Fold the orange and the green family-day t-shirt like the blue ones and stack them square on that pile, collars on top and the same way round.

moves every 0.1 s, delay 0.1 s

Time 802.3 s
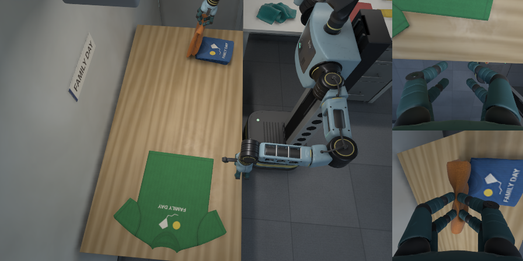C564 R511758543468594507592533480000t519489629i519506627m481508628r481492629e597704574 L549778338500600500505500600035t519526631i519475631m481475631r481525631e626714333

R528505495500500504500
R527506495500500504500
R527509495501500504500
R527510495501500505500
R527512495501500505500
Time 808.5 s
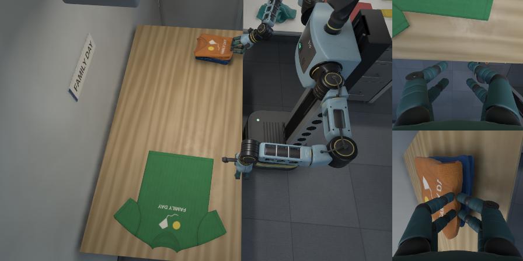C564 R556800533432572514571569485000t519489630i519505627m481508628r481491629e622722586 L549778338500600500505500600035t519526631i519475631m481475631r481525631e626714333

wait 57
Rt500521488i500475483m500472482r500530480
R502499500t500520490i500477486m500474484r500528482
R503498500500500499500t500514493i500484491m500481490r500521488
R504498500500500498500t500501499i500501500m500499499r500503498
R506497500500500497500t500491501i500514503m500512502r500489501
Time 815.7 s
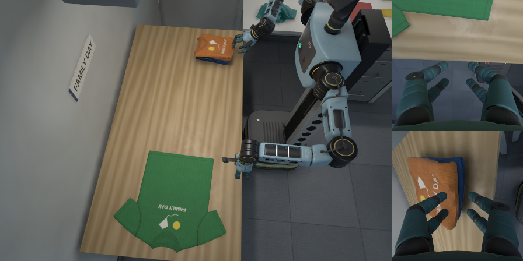C564 R561795532444582512580557483037t519473631i519527631m481526631r481473631e626719587 L549778338500600500505500600035t519526631i519475631m481475631r481525631e625714333

R495479504498500488500t500496500i500504500m500504500r500496500
R493477505497500488500
R491476506497500488500t500496500i500504500m500504500r500496500
R488476507497500487500
R485476509497500486500t500496500i500505500m500505500r500495500
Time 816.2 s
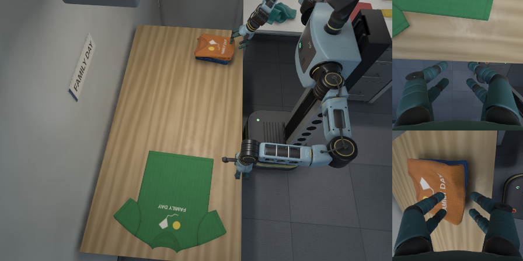C564 R559787534458590509588543482047t519468631i519531631m481531631r481469631e627716587 L549778338500600500505500600035t519526631i519475631m481475631r481525631e625714333

R480476511497500486500
R476476513497500486500t500496500i500504500m500505500r500495500
R474478514497500486500m500503500r500497500
R473480514497500486500t500496500i500504500m500504500r500496500
R474483514497500487500
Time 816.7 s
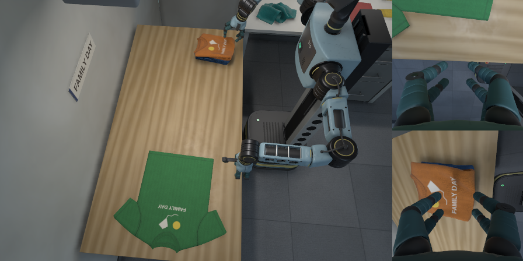C564 R550778538476597505595524480056t519463631i519536631m481536631r481464631e621713586 L549778338500600500505500600035t519526631i519475631m481475631r481525631e626714333

R476485513497500488500t500496500i500505500m500504500r500496500
R477487513497500489500
R478489513498500490500t500496500i500504500m500504500r500496500
R479492513498500490500
R480494512498500491500
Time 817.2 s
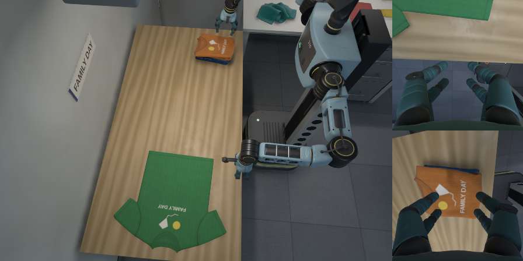C564 R541773544493600501598507480067t519458631i519541631m481541631r481459631e611710583 L549778338500600500505500600035t519526631i519475631m481475631r481525631e626714333

R486496508
Rm500501500r500499500
R498499502500500499500
R501499501
hold
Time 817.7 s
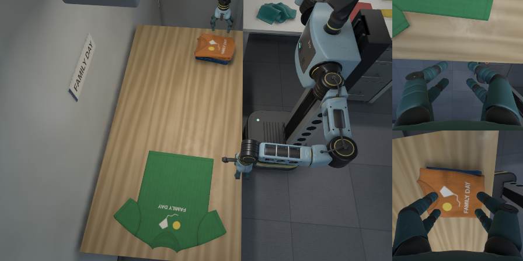C564 R536772546500600500598500480069t519457631i519542631m481542631r481458631e605709580 L549778338500600500505500600035t519526631i519475631m481475631r481525631e626714333

hold
R501507504t500496500i500505500m500504500r500496500
R502514507t500494500i500507500m500507500r500493500
R502520509t500493500i500508500m500508500r500492500
R502521509t500495500
R502521508t500494500i500507500m500507500r500493500
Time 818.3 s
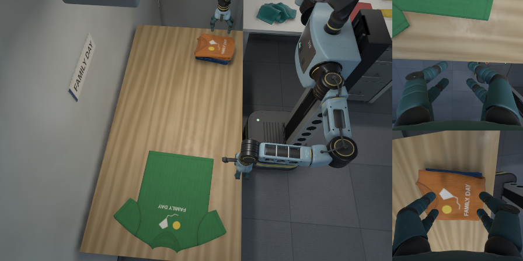C564 R537775547500600500598500480079t519452631i519548631m481548631r481452631e606711580 L549778338500600500505500600035t519526631i519475631m481475631r481525631e626714333

R502521507t500494500i500507500m500507500r500494500
R502521506t500494500i500507500m500507500r500493500
R502521506t500494500i500506500m500506500r500494500
R502521506t500495500i500505500m500505500r500494500e497503499
R502521505t500494500i500506500m500506500r500493500
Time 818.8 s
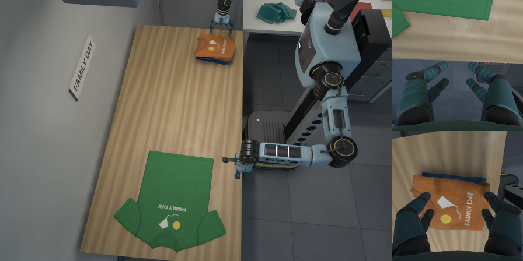C564 R537784550500600500598500480097t519443632i519557632m481557631r481443631e606713580 L549778338500600500505500600035t519526631i519475631m481475631r481525631e626714333

R501520504m500505500r500495500
R501519503
R501518502
R501517501
R501517500
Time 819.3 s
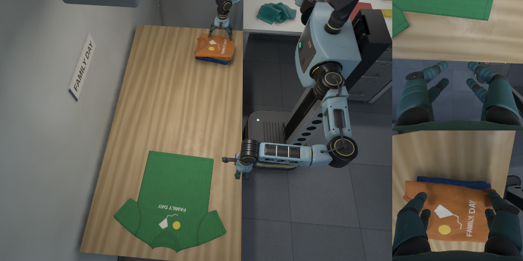C564 R537792552500600500598500480109t519437631i519563632m481563631r481437631e605715580 L549778338500600500505500600035t519526631i519475631m481475631r481525631e626713333

R501515500
R501512500
R501509501
R501503501
R501498500
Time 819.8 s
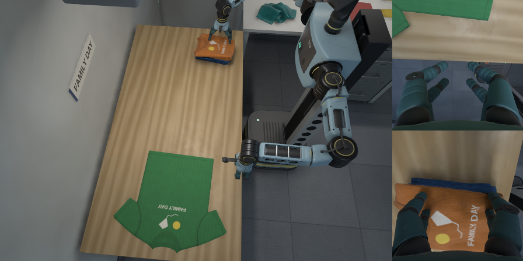C564 R537798552500600500598500480109t519437631i519563632m481564631r481437631e604717579 L549778338500600500505500600035t519526631i519475631m481475631r481525631e626713333

R501492500
R501487500
R501485501
R501484500
R500485495
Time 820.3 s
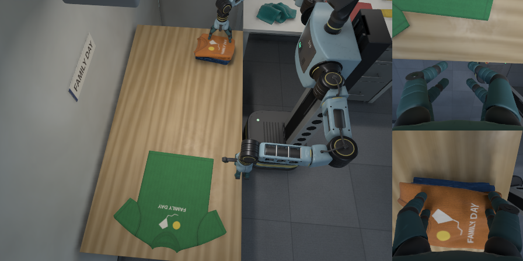C564 R537795552500600500598500480109t519437631i519563632m481563631r481437631e605716579 L549778338500600500505500600035t519526631i519475631m481475631r481525631e626713333

R499486489
R497487480
R495487473
R494489468e482494489 Le499501500
R494492465
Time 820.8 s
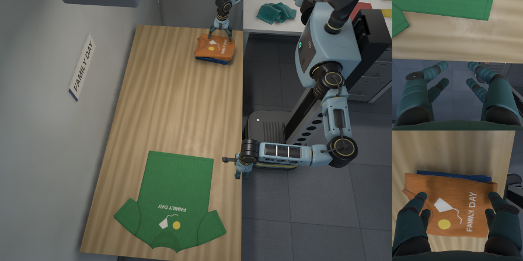C564 R536789547500600500598500480109t519437631i519563632m481563631r481437631e603715578 L549778338500600500505500600035t519526631i519475631m481475631r481525631e626713333

R494497464
R493501463
R493505463
R493509464
R495510469
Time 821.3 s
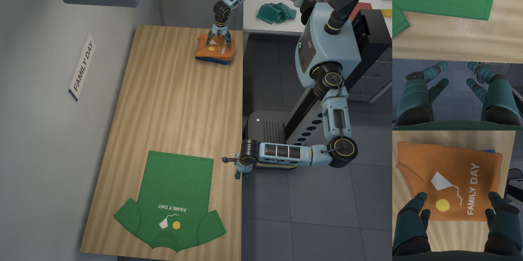C564 R533788532500600500598500480109t519437631i519563632m481563631r481437631e595714573 L549778338500600500505500600035t519526631i519475631m481475631r481525631e626713333

R496512476
R498513486
R500514493
R501515498
R501515500
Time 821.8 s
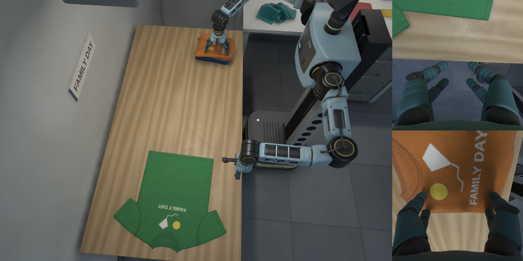C564 R531793523500600500598500480109t519437631i519563632m481563631r481437631e590716568 L549778338500600500505500600035t519526631i519475631m481475631r481525631e626713333

R501513501
R501510501
R501504501e499499499
R501498501e499497499
R501492501e498494499
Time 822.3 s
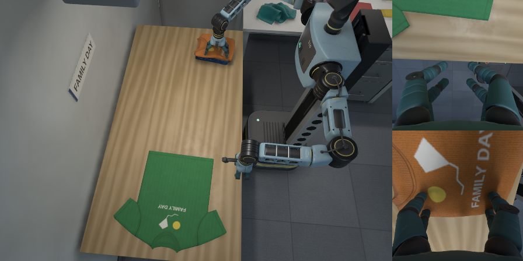C564 R531798523500600500598500480109t519437631i519563632m481563631r481437631e589718567 L549778338500600500505500600035t519526631i519475631m481475631r481525631e626713333

R501487501
R501483501
R501480501m500499500r500501500
R501478502t500506502i500491503m500490503r500510503
R502476503t500512503i500482504m500481504r500519504
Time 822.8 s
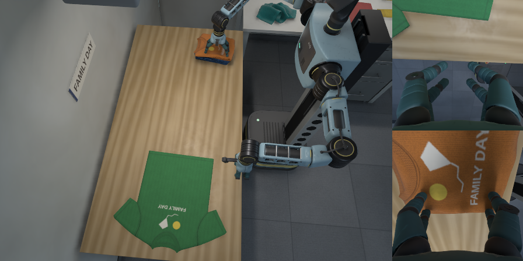C564 R531793523500600500598500480109t519437631i519563632m481563631r481437631e589715568 L549778338500600500505500600035t519526631i519475631m481475631r481525631e626714333

R503473506t500501499i500500499m500500499r500500499
R504470509t500502500i500495501m500495501r500505501
R505467512t500494498i500509497m500508497r500492497
R505467513t500497499i500505498m500505498r500495498
R504475510
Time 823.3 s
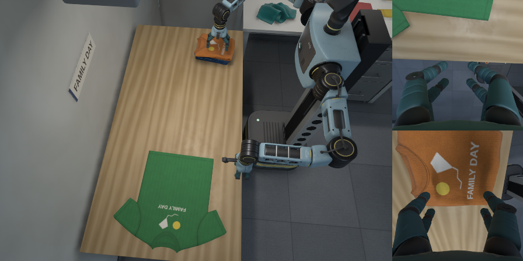C564 R532782525500600500598500480096t519442632i519555633m481555633r481445633e592712570 L549778338500600500505500600035t519526631i519475631m481475631r481525631e626714333

hold
R502494503
hold
hold
hold
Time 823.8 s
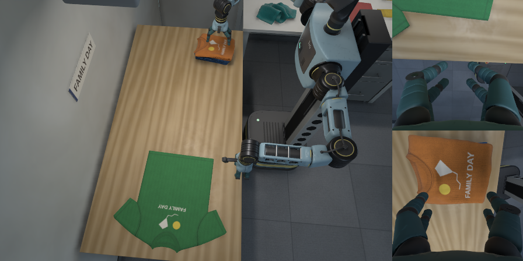C564 R532776528500600500598500480104t519439631i519560631m481560631r481440631e594710572 L549778338500600500505500600035t519526631i519475631m481475631r481525631e626714333

B501502500
B504506500
B509513500
B515520500
B520528500
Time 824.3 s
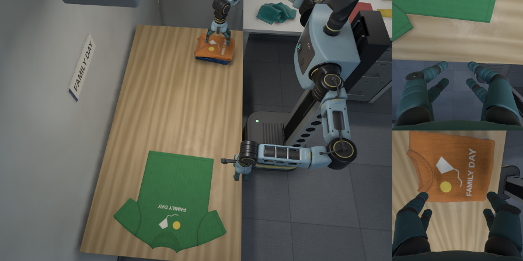C564 R530776525500600499598500480104t519439631i519560631m481560631r481440631e592710570 L547777336500600500505500600035t519526631i519475631m481475631r481525631e624714331

B524534500
B528540500
B531545501
B535549501
B537553500
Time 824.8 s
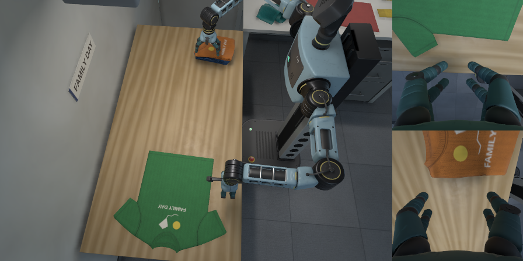C564 R515776505500600500598500480105t519439631i519560631m481560631r481440631e578710552 L532778316500600500505500600035t519526631i519475631m481475631r481525631e610714313

B540556500
B541558500
B542559501
B542560500
B541559500
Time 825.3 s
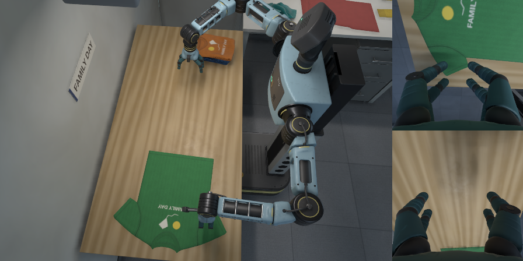C564 R491776476500600500598500480105t519439631i519560631m481560631r481440631e555710524 L508778287500600500505500600035t519526631i519475631m481475631r481525631e587714285

B540557500
B539555501
B537552501
B534548500
B531544500
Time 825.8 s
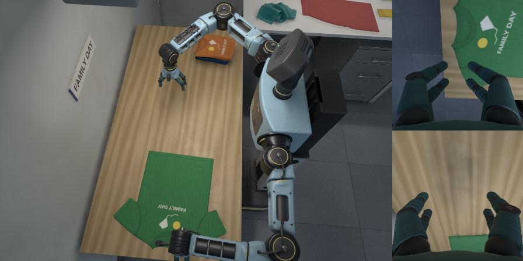C564 R469776448500600500598500480105t519439631i519560631m481560631r481440631e533710496 L486778259500600501505499600035t519526631i519475631m481475631r481525631e565714257

B527539500
B523532501
B518525500
B513519500
B508512500
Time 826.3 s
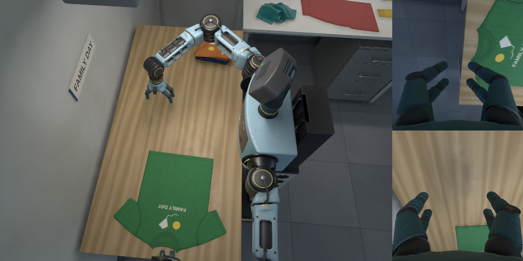C564 R455776431500600500598500480105t519439631i519560631m481560631r481440631e518710478 L473778242500600501505499600035t519526631i519475631m481475631r481525631e551714238

B504505500
hold
hold
hold
hold
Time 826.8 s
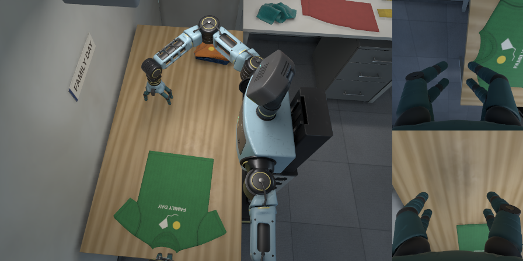C564 R454776430500600500598500480105t519439631i519560631m481560631r481440631e516710475 L472778241500600500505500600035t519526631i519475631m481475631r481525631e548714236

hold
hold
hold
hold
R498500496500503500500t500502500i500496501m500496501r500504501 L496499507500502501500
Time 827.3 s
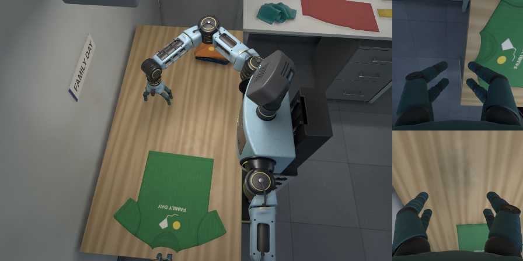C564 R454776430500600500598500480105t519439631i519560631m481560631r481440631e516710474 L472778240500600500505500600035t519526631i519475631m481475631r481525631e548714236

R495500490499507501500t500508502i500487503m500486503r500514503 L490499513500503501500
R492500485499511501500t500503500i500495501m500494501r500506501 L484500519500505501500
R490500482499513502500t500512502i500482502m500482502r500518502 L481500522501505501500
R490501480499514502500t500499499i500502499m500502499r500498499 L479500525501506502500
R489501478499516502500t500508500i500489500m500489500r500511500 L478500527501507502500
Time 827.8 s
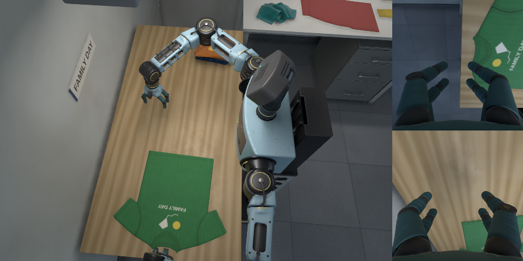C564 R451776425499600499595501469084t519448633i519548634m481547633r481453633e513710472 L466778246499600501510499600035t519526631i519475631m481475631r481525631e544714236

R489502476498517502500t500499498i500505497m500506497r500494497 L476501529501508502500
R488502475498518502500t500504500i500495499m500494499r500506499 L475501530501508502500
R488503474498519502500t500500499i500504498m500504498r500496498 L473502531501509503500
R488504473498520502500t500506500i500492500m500491500r500509500 L472502532501509503500
R489505472498521502500t500502499i500500499m500501499r500499499e484502479 L472503533501509503500
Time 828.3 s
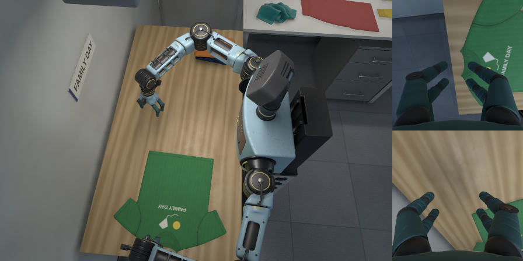C564 R446777415496600498585502447080t519451632i519547632m481546632r481454632e507711466 L456779257496600502520498598035t519526631i519475631m481475631r481525631e534715238

R489506471498521502500t500505500i500491500m500491500r500509500e484500477 L471503533501509503500
R490507470498522503500t500514499i500478497m500477497r500523497 L471504533501510503500e468502514
R490508470498522503500t500503500i500496500m500496500r500504500 L471505532501510503500
R491508470498523503500t500513499i500484498m500485498r500515498 L471505532501511504500
R492509470498523503500t500501500i500506500m500507500r500493500 L471507531501510504500
